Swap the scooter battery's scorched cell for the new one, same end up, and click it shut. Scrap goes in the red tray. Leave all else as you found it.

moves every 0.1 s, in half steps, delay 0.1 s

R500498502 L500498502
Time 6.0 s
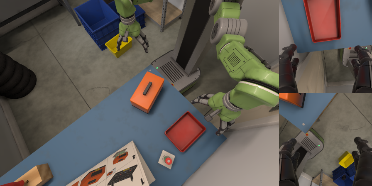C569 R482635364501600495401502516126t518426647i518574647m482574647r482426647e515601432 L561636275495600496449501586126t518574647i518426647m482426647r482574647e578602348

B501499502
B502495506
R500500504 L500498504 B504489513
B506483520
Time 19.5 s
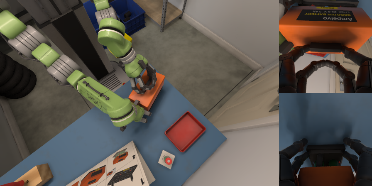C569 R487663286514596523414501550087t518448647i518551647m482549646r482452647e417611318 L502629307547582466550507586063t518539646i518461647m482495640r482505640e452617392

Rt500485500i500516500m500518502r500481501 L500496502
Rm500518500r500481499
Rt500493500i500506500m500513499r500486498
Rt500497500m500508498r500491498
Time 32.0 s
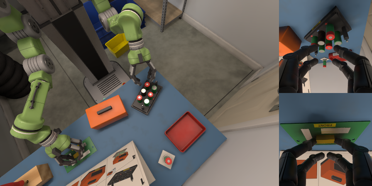C569 R417662234534582454581500559038t518473647i518528647m482510642r482490642e372627335 L496636317515582445597499526034t518525647i518475647m482475646r482525646e451628406

Rt500498500i500502500r500497501
Rt500494500i500505500m500509502r500491502
Rt500491499i500510499m500517503r500482503
Rt500494499i500510499m500518503r500482503
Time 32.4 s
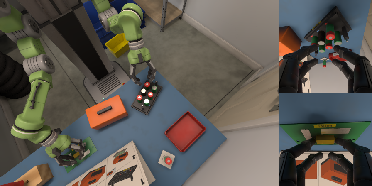C569 R417662234534582454581500559048t518468647i518532647m482519644r482481644e372627335 L496636317515582445597499526034t518525647i518475647m482475646r482525646e451628406

R500498502t500498499i500509499m500514502r500486502
R502498502t500501500i500502500m500508502r500492501
Ri500497500
Ri500495501
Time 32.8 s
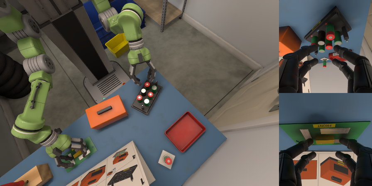C569 R417662235534582454581500559057t518466646i518539646m482533646r482468646e372627335 L496636317515582445597499526034t518525647i518475647m482475646r482525646e451628406

Ri500496500
hold
R502488502 L498504492
R504468504498502498500 L499514474
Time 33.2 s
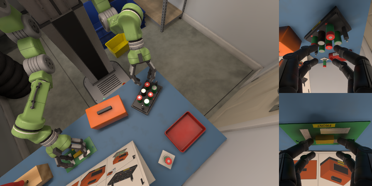C569 R417662235534582454581500559052t518466646i518534646m482534647r482467646e372627335 L496637317515582445597499526034t518525647i518475647m482475646r482525646e451628406

R520454505494504496500t500505500i500495500m500495500r500504500 L498524462
R546450508490508493500 L496530458
R572442510484510491500t500505500i500495500m500495500r500504501 L498532466
R591432513479514489500i500496500m500495499r500504500 L499528482498500502500
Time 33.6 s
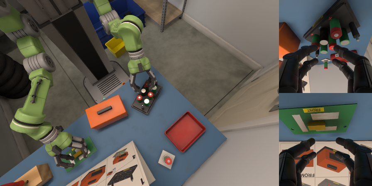C569 R427650235535577446584501555043t518471646i518530647m482529647r482470646e374625337 L496643308515582445597499526034t518525647i518475647m482475646r482525646e453629401

R601424515475516487500t500509498i500487497m500487497r500513497 L498526494t500495500i500506500m500505500r500495500
R603422517475516485500t500502500i500497500m500497500r500503500 L500526500t500489500i500511500m500510500r500489500
R601424515475514485500t500499501i500502501m500503501r500498501 L500520502t500496499i500507498m500506499r500494498
R597430513475514485500 Lt500486495i500521492m500520493r500479492
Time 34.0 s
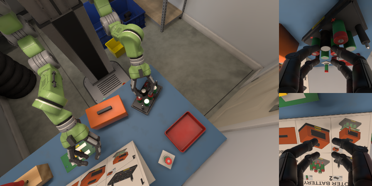C569 R449633237534561429590501544034t518475646i518525646m482524646r482476646e382624337 L496648307514582444597500526023t518519647i518480647m482482646r482517646e452631402

R581440512479512487500 Lt500477488i500535480m500532482r500468482
R560454509484508491500t500499500i500501500 Lt500470483i500542474m500537476r500464477
R536474506492504496500 Lm500527483r500474483
R514488505 Lt500470484i500542474m500528483r500473483
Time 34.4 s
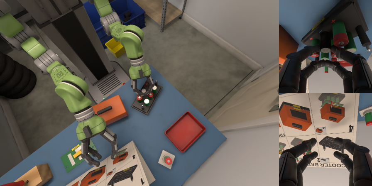C569 R462624239532551420593500538039t518472647i518528647m482528647r482473647e389623336 L496649307514582445597500526019t518517645i518482645m482495640r482504640e452631402

R500496502498500498500 Lm500527483
hold
R498500502
L498490500
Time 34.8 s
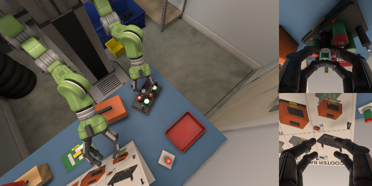C569 R463623239533550420593499537039t518472647i518528647m482528647r482473647e390622336 L496649307514582444597500526019t518517645i518482645m482495641r482504641e452631402

L498474500
L500450502
L500430502
L502424498
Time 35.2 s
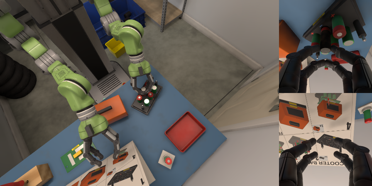C569 R463623239533550420593499537039t518472647i518528647m482528647r482473647e390622336 L496639307514582444597500526019t518517645i518482645m482495641r482504641e454628399

L509432490502496500500t500471485i500542475r500474483
L527440473502490500500
L547448452504486500500
L565458437504482500500
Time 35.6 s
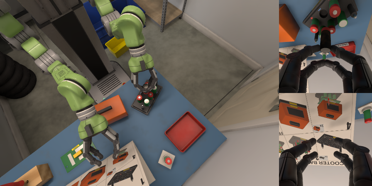C569 R463623239533550420593499537039t518472647i518528647m482528647r482473647e390622336 L502626301518583447595500532019t519517645i518482646m482495641r482504641e460620388

L576468426502476500500
L582478418500474498500
L583488416500474498500
L583502416498474498500i500541475m500526483
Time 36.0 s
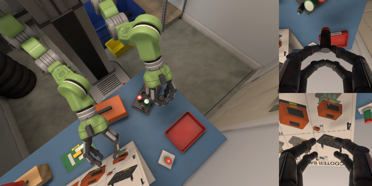C569 R463623239533550420593499537039t518472647i518528647m482528647r482473647e389622336 L520622283526584453588500548019t519517645i518482646m482495641r482504641e470609370

L582516418498474496500
L578534424496474496500
L572552428494474496500
L557568443494480496500
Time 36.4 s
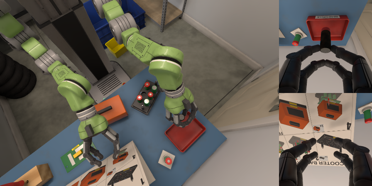C569 R463623239533550420593499537039t518472647i518528647m482528647r482473647e389622336 L535628267535584458578499563019t519517645i518482646m482495641r482504641e476601359

L538572464494486496500
L519570483494492498500
L504564494t500472486r500475484
L500552502t500485494i500523491m500514493r500486493
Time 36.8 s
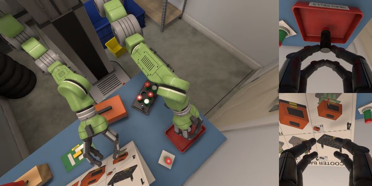C569 R463623239533550420593499537039t518472647i518528647m482528647r482473647e389622336 L543643260540583460572499570019t519517645i518482646m482495641r482504641e480597352

L498536504t500499500i500501500m500501500r500499500
L498520504t500501500i500499500m500499500r500501500
Lt500501500i500499500m500499500
Lt500502499i500499499m500499499r500501499
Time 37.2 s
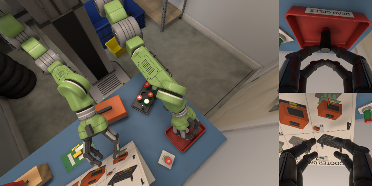C569 R463623239533550420593499537039t518472647i518528647m482528647r482473647e389622336 L543649260540582459572500569024t519519646i518480646m482492642r482506642e480601353

Li500498500m500498500r500502500
L498500502t500507500i500494500m500489502r500512503
Lt500507501m500486503r500515504
Lt500505501i500496500m500487503r500515504
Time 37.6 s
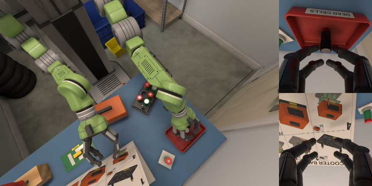C569 R463623239533550420593499537039t518472647i518528647m482528647r482473647e389622336 L543650260540582459572500569032t519524645i518477646m482487643r482512643e480601353

R502500504 L498494504t500500501m500491502
R515504511500498500500 L498480504m500495502r500506502
R535512522500496500500 L495466510i500501500r500502501
R558522535500492500500 L491460528t500498500i500504500m500503500r500497500
